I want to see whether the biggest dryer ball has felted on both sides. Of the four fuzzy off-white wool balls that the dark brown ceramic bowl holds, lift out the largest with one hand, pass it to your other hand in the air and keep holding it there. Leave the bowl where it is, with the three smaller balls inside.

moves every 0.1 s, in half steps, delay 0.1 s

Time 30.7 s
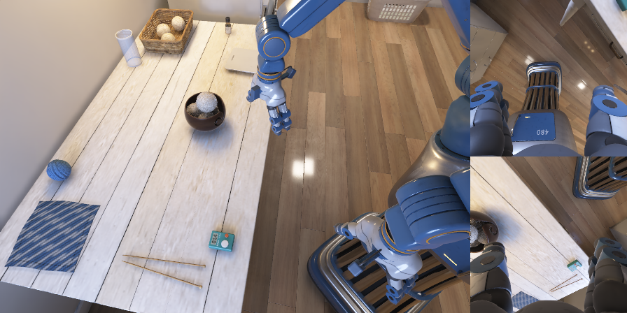C554 R514639386500600500556500417115t500428616i515570617m485570617e575537386 L557639286500600500444500583114t500572616i515429617m485429617e619538289

hold
R493500510500502503500t500505500i500495500m500495500
R481504526498504504500
R468508544498508507500
R457510557498512510500t500504499i500496499m500496499
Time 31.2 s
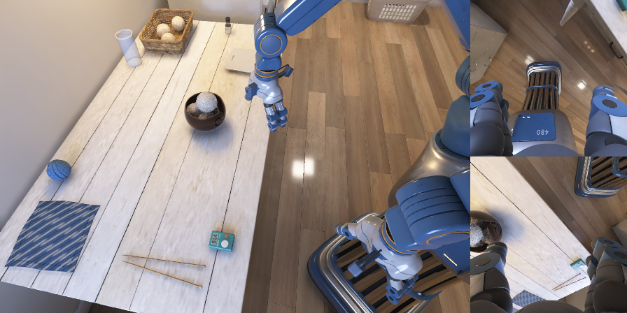C554 R510640391497600499553501415110t500433616i515566618m485566618e574539388 L557639286500600500444500583114t500572616i515429617m485429617e619538289

R452510565497514511500t500501500i500500499m500500499
R447512569495516513500t500507502i500494501m500494501
R443514573497516514500t500502500i500498500m500498500
R443516573497518517500t500506501i500495501m500495501
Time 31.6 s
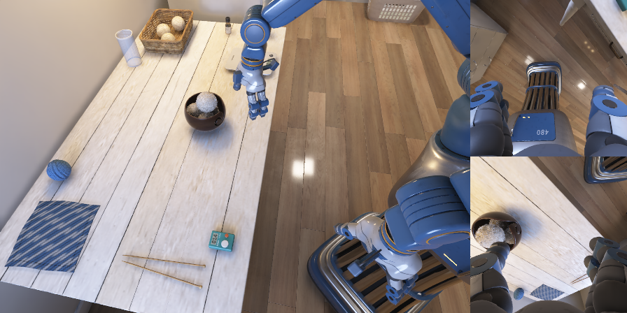C554 R498643407488599498542503410102t500437617i515562618m485562618e569548393 L557639286500600500444500583114t500572616i515429617m485429617e619538289

R443518573497520520500t500511502i500491502m500491502
R443520573497520520500t500499499i500501499m500501499
R444520569495522521500i500502499m500502499
R447522564495524521500
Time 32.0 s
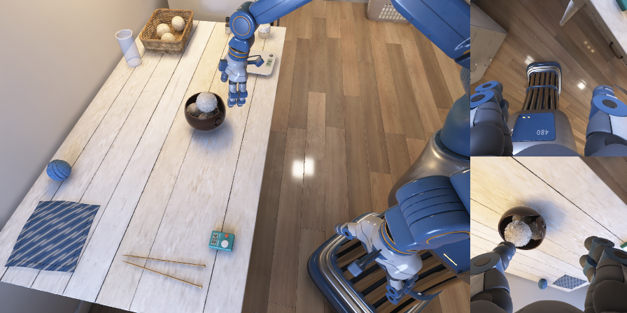C554 R486647422473596497527505404096t500440617i515559618m485559618e565559400 L557639286500600500444500583114t500572616i515429617m485429617e619538289

R453524555497526523500t500496499
R461524546497526523500
R469522535495524521500i500501500m500501500
R477520525495520521500
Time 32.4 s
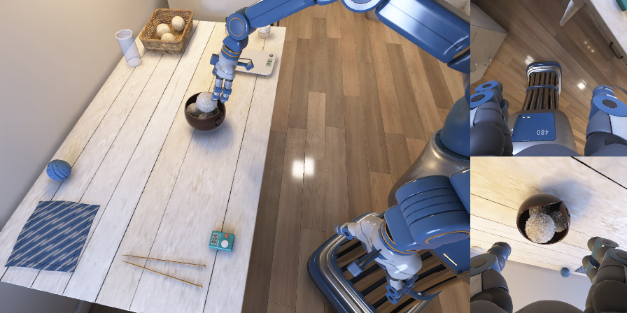C554 R476653434457590501505504400102t500437616i515562617m485562617e563568405 L557639286500600500444500583114t500572616i515429617m485429617e619538289

R483518516497516517500
R488518508498512510500
R493512504498508507500
hold
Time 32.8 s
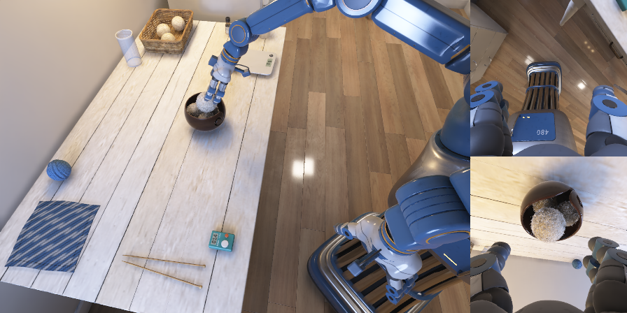C554 R474657435450587503497502400103t500436616i515562617m485562617e563571407 L557639286500600500444500583114t500572616i515429617m485429617e619538289

hold
hold
R499504499i500499500m500499500
R492522500t500505500i500495500m500495500
R486542502
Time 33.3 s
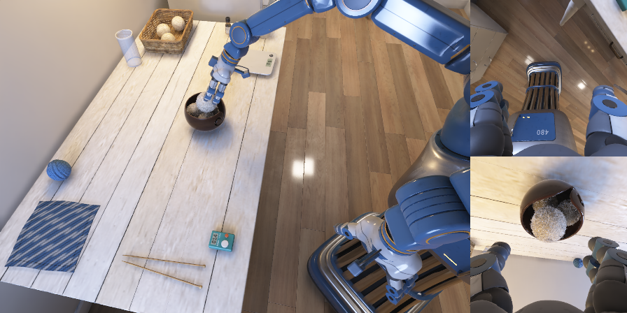C554 R473657435450587503497502400103t500436616i515562617m485562617e562573407 L557639286500600500444500583114t500572616i515429617m485429617e619538289

R482554504i500495500m500495500
R480556502t500504500i500495500m500495500
R484548501t500504500i500495500m500495500
R489534500t500505500i500495500m500495500
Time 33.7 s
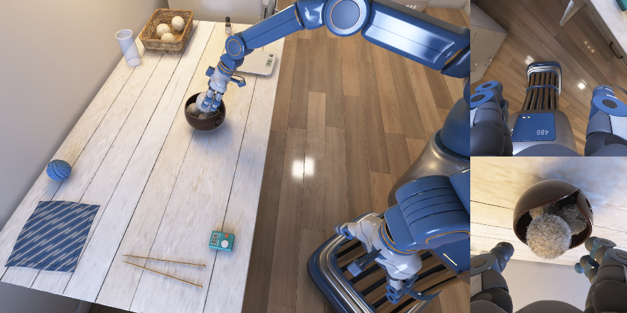C554 R469669436450587503497502400092t500442616i515556617m485556617e559586407 L557639286500600500444500583114t500572616i515429617m485429617e619538289

R493522501i500495500m500495500
R496512501t500505500i500495500m500495500
Rt500505500i500495500m500495500
Ri500495500m500495500
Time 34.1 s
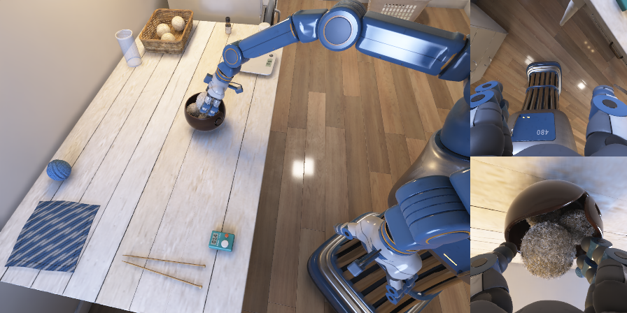C554 R468674436450587503497502400080t500447616i515550617m485550617e558591406 L557639286500600500444500583114t500572616i515429617m485429617e619538289

Rt500505500i500495500m500495500
Rt500505500i500495500m500495500
R500500500t500505500i500495500m500495500
Rt500505500i500495500m500495500
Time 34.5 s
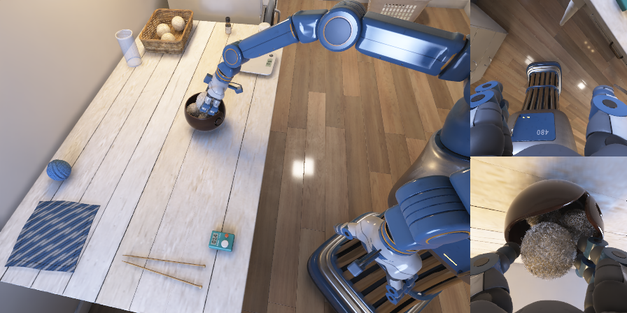C554 R468674436450587503497502400071t500452616i515546617m485546617e558591406 L557639286500600500444500583114t500572616i515429617m485429617e619538289

Rt500505500i500495500m500495500
Rt500499500i500495500m500495500
Rt500502500i500499500m500499500
Rt500504500i500497500m500497500
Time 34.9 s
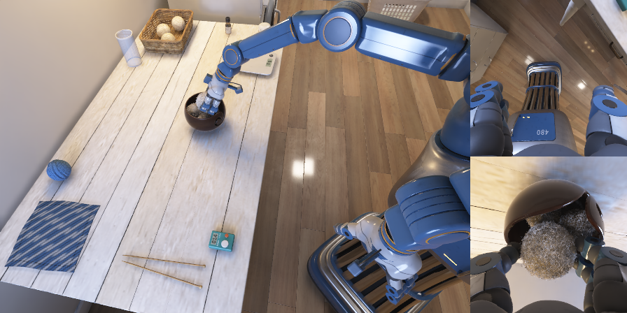C554 R468674436450587503497502400067t500453616i515543617m485543617e558591406 L557639286500600500444500583114t500572616i515429617m485429617e619538289

Rt500506500
Rt500506499i500497500m500497500
Rt500506499i500496500m500496500
hold
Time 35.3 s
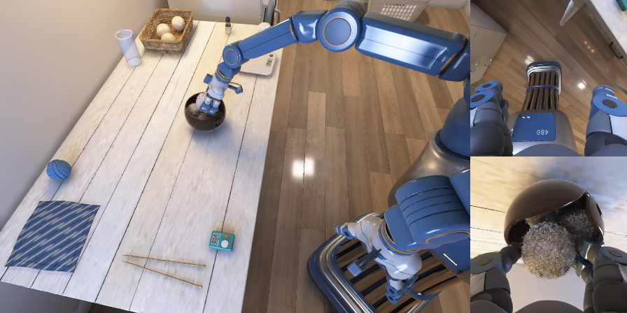C554 R468674436450587503497502400065t500455616i515543617m485543617e558591406 L557639286500600500444500583114t500572616i515429617m485429617e619538289

Ri500495499m500495499
hold
R500496500i500495499m500495499 L500498503t500498500i500503500m500503500
R501478499 L493494515503504506500t500492500i500509500m500509500
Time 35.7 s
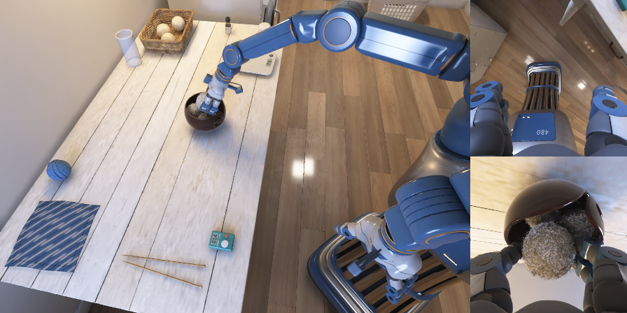C554 R468674436450587503497502400062t500456616i515541617m485541617e558591406 L557639286500600500444500583114t500572616i515429617m485429617e619538289

R504458496 L482490531507510510500t500488500i500512500m500512500
R506442492497500497500 L473486542511514514500t500491502i500504501m500504501
R509438486492500494500t500505500m499496500 L469486549512516519500t500500499i500500499m500500499
R513444482481500488500 L466484551514520523500t500498499i500503499m500503499
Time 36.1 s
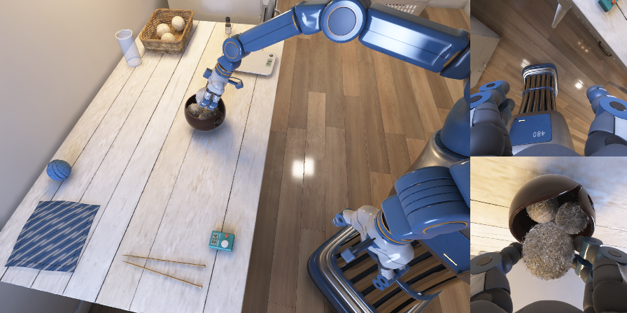C554 R469663434452588501497500400061t500457616i515540617m485540617e559581406 L552636295490599507453489588101t500562617i515438618m485438618e620537288

R516452479471500484500 L466484554516522523500t500495501i500505501m500505501
R516456476469500482500 L469484551516520523500t500482502i500514502m500514502
R519460471468500481500t500505499i501495499m499496499 L470486547515520524500t500498500i500502500m500502500
R522462465467500482500 L472488543516522523500t500494500i500506500m500506500
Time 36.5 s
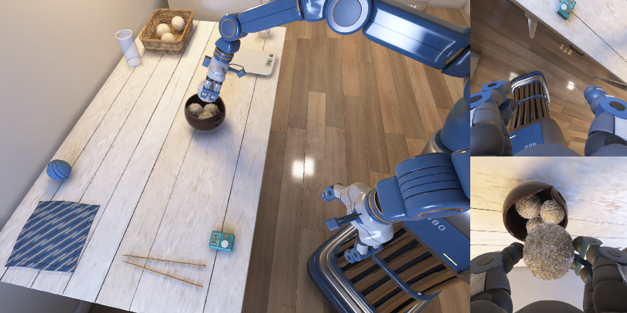C554 R472654429462591484496481402060t500458616i515540617m485540617e560582407 L545633305477595520469473591087t500555618i515445619m485445619e620537284

R525464462468500481500 L476490539516522523500t500507498i500496498m500496498
R528466457468500481500 L478492535516522523500
R531468451467500482500 L481492532516522523500
R535470447468500484500 L481492529516520523500
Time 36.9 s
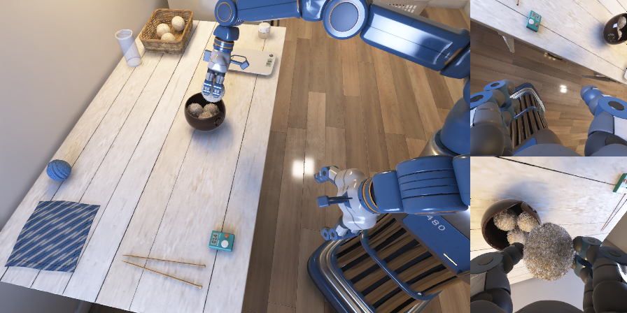C554 R477646421475589461492458410058t500458616i515539617m485539617e560584407 L540632313465587536491459591091t500558617i515444618m485444618e619540274

R538472444469498482500 L485492528516520523500
R541474439468498481500 L487494527515522524500
R543476432468500481500 L487496524515522524500
R546478429468500481500 L488498519516522523500
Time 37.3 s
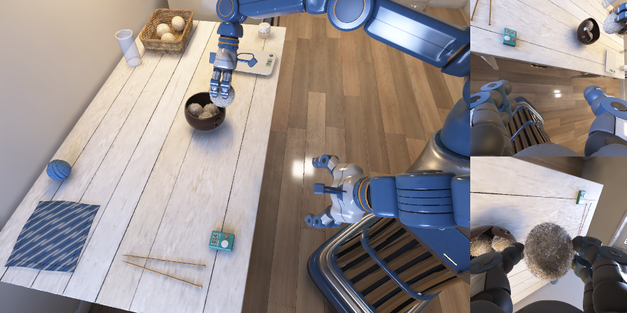C554 R486640408486579441485439422058t500459616i515539617m485539617e562577409 L536630319458575551514449585095t500560616i515442617m485442617e617548261

R550480425468500481500 L490498518516520523500
R553482419467500482500e516458499 L491498517516520523500
R556484417468500484500e511460497 L492498518516522523500
R556486414469498482500e517468500 L493498515518522525500
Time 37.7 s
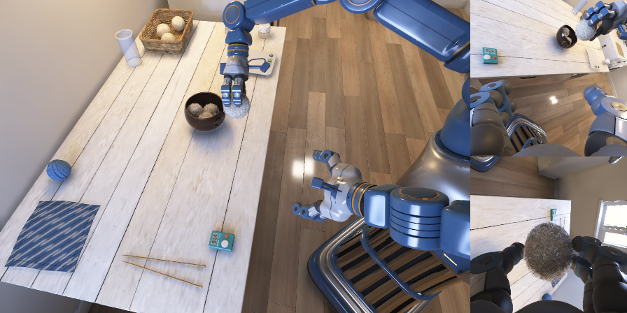C554 R497636391496564423475425439057t500459615i515539617m485539617e566568409 L534630323456560566536444575095t500560616i515442617m485442617e615563248

R555488412471498484500 L494500514518522525500
R556492414474500484500t500505500i500497500m499497500 L494502514516522523500
R556494414474500484500 L494502514516520523500
R558494412474500484500i500496500 L494502514516520523500
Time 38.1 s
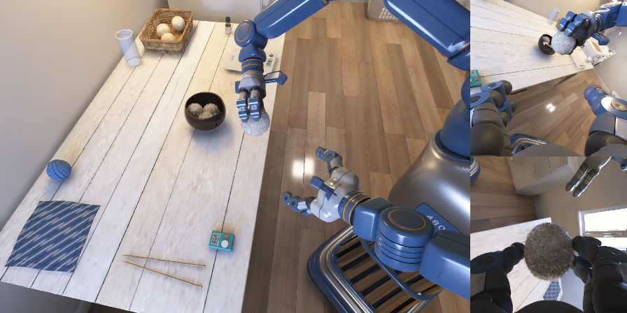C554 R509634371503546411465417456057t500459616i515539617m484538617e569562409 L532630327459543580558444560095t500560616i515442617m485442617e613583239

R556496414475500485500m500496500 L494502514516520523500
R553498419478500488500i501495500 L495502513515520522500
R549498426479500490500 L498504513512518519500
R540498440483498491500 L497504514510512513500
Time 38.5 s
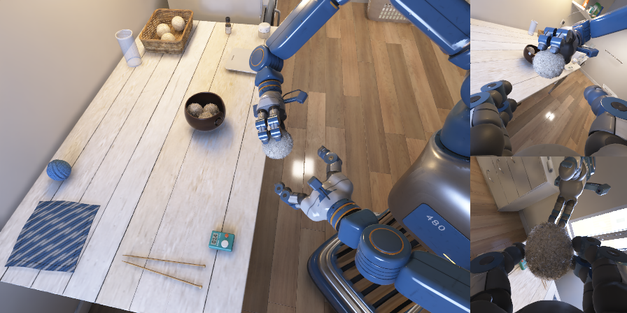C554 R521633352507529405456415471056t500459616i515538617m484538617e570561410 L531631329466527590574449544095t500560616i515442617m485442617e612600239

R531498454489498494500 L495504515505508509500
R518500475494500497500 L497502511
hold
hold
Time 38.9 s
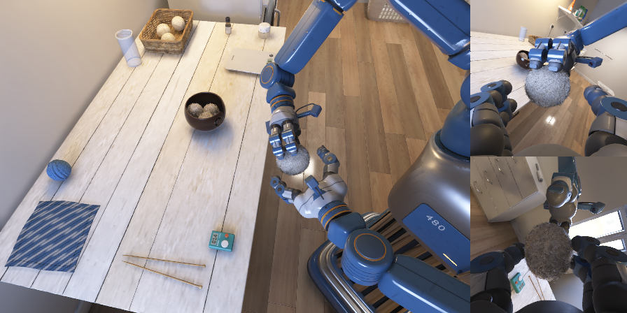C554 R526633344509521403453415477055t500459616i516538617m485537617e569562409 L530631332469522593579452538095t500560616i515442617m485442617e611604241

hold
L498502513t500498500i500504500m500504500
L494506525t500495500i500506500m500506500
L492508532
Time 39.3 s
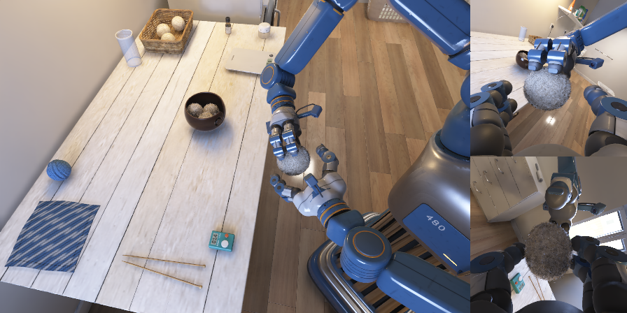C554 R526633344509521403453415477055t500460616i516538617m485537617e569562409 L529632334469522593579452538091t500558616i515444617m485444617e610604243

Rt500506499i500496499m500496499 L492508529t500495500i500506500m500506500
L494504522501500501500t500495500i500506500m500506500
L495502513t500495500i500506500m500506500
L498500507500500500500t500495500i500506500m500506500
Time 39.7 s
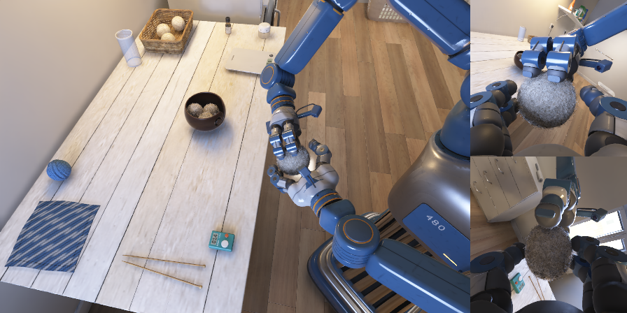C554 R526633344509521403453415477054t500460616i515537617m485537617e569562409 L528633339469521593580452538078t500552616i515451617m485451617e607606246

Lt500495500i500506500m500506500
Lt500495500i500506500m500505500
Lt500495500i500505500m500505500
Lt500495500i500505500m500505500
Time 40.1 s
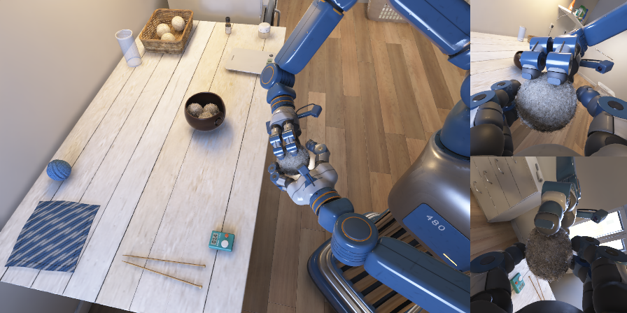C554 R526633344509521403453415477054t500461616i515537617m485537617e569562409 L528633340469521593579452538067t500547616i515457617m485457617e607606247

Lt500495500i500505500m500505500
Lt500495500i500505500m500505500
Lt500495500i500505500m500505500
Lt500495500i500505500m500505500
Lt500495500i500499500m500505500
